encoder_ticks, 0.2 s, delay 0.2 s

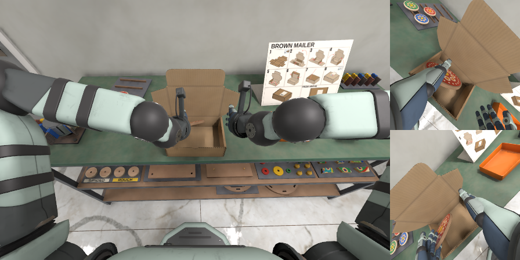R joints 129 39 79 138 66 18 100, 459 -55 1026, 48 81 -35, 52 -58 -62, 24, tips 47 87 62, 22 120 82, 3 128 86, -15 122 82. L joints 124 22 79 130 68 23 109, 466 -20 1000, 47 -81 -36, -51 -58 63, 27, tips 47 -87 63, 22 -121 81, 4 -133 81, -16 -119 84. Torso joints 650. Base. Head 0 52. Camera 129 -1 1376, 61 0 -79, 0 -100 0
3520,2493,2942,3621,2797,2251,3189,24,47,87,62,22,120,82,3,128,86,-15,122,82,3457,2294,2949,3525,2820,2310,3290,27,47,-87,63,22,-121,81,4,-133,81,-16,-119,84,650,0,0,2048,2049,2641

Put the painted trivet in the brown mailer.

3517,2560,2930,3632,2782,2247,3127,24,47,88,62,23,120,82,3,128,86,-15,122,81,3410,2255,2915,3476,2791,2363,3264,24,47,-87,63,23,-121,81,-3,-126,89,-6,-124,79,650,0,0,2048,2049,2639
